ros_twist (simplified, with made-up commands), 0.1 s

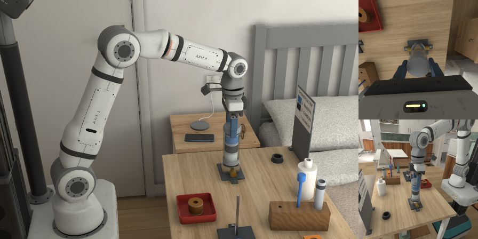R 570 132 949, 0 0 -100, 7 100 0, 55. Camera 211 -1063 1612, 14 88 -45, 99 -17 -3

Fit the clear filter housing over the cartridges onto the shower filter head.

twist: {linear: {x: 0.000, y: 0.003, z: -0.001}, angular: {x: 0.08, y: 0.05, z: -2.10}}
gripper: {position: 0.045}
